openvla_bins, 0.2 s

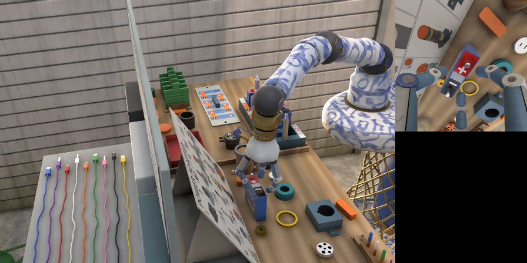R 167 138 1130, -1 85 53, 98 -10 19, 55, tips 0 -35 147, 31 18 146, -30 18 146. Base. Camera 838, -5 -84 -54

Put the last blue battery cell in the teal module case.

129 136 133 128 128 128 82 128 130 128 126 127 128 130 127 128 128 128 128
